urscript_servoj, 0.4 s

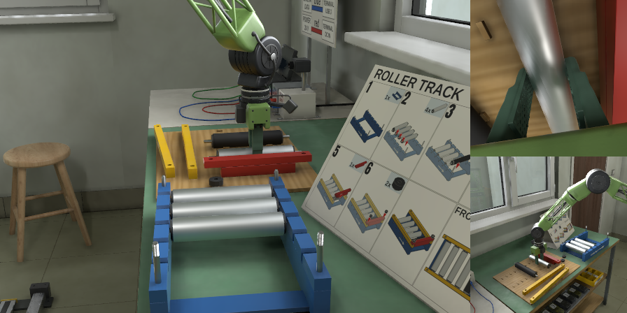R joints -11 63 76 0 41 36, 1013 193 19, 0 0 -100, -41 -91 0, 37. Torso joints 699. Base. Camera 351 -797 434, 49 81 -32, 85 -53 -2
servoj([-0.1996, 1.0935, 1.3264, 0.0007, 0.7225, 0.6224])
rq_move(165)
set_torso([0.699])
set_base([0.000, 0.000, 0.0000])

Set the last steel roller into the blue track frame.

servoj([-0.1922, 1.0226, 1.3590, 0.0005, 0.7603, 0.6153])
rq_move(254)
set_base([0.000, 0.000, -0.0002])
